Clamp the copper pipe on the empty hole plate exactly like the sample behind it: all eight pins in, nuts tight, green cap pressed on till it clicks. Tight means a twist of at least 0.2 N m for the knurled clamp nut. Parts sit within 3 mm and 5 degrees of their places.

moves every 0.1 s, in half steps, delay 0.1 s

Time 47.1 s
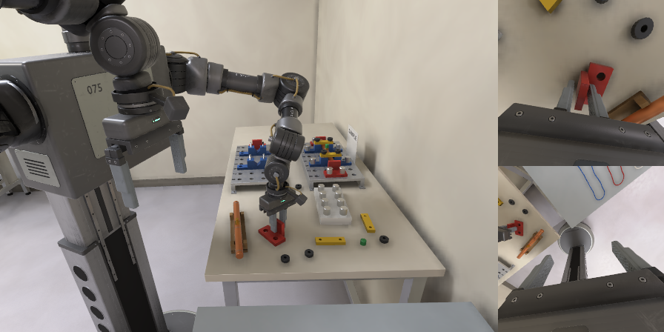C525 R460557354500600500458500409110e440484297 L515647438500600500419500442025e531549489

L499500498500500500474
hold
hold
hold
hold
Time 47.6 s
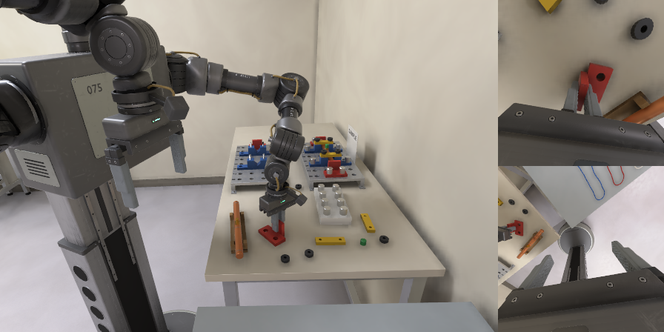C525 R460557355500600500458500409110e440484297 L515647438500600500419500442012e531549489

hold
hold
hold
L498498501
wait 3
L495494518500496500500
L492488539500492500500
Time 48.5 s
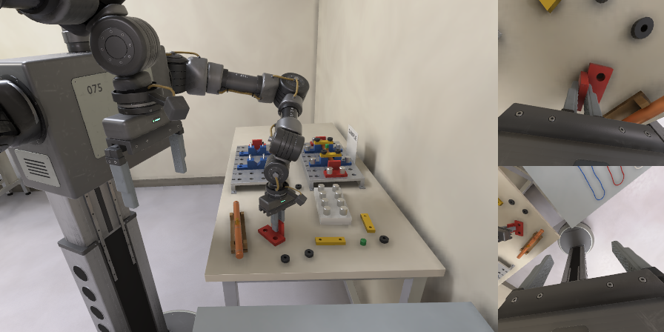C525 R460557355500600500458500409110e440484297 L515647438500600500419500442011e531549489

L486480574500486500500e493480572
L482474600500478500500e484474599
L478468623500470500500e470470625
L477466628500462500500e456470632
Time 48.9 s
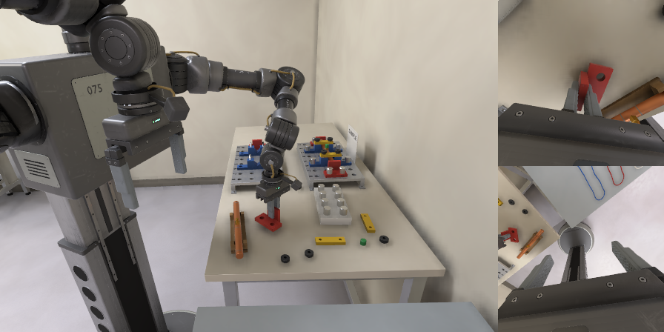C525 R460557354500600500458500409110e440484297 L512642454500600500426500432011e529546503

L475466632500452500500e440468641
L476466634500446500500e423464644
L476468634500444500500
L476470634501444502500
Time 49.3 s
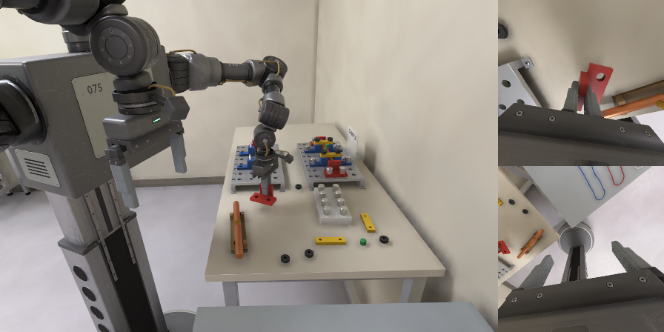C525 R460557355500600500458500409110e440484297 L508636478500600500449500414011e517539531

L475474632501450502500
L476478631500456500500
L476490626502464499500
L480504611502472499500
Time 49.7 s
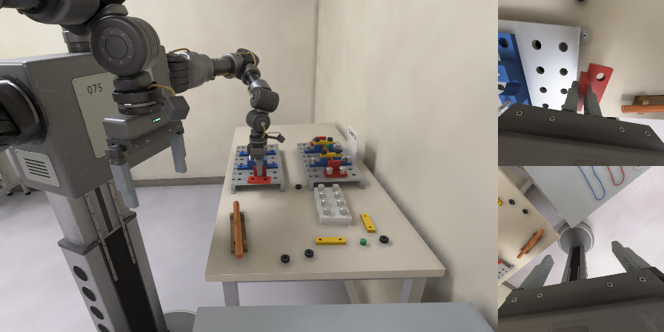C525 R460557355500600500458500409110e440484297 L503631505500600499483499401011e492533558

L486520576500482500500
L493526543500490500500
L498518516
hold
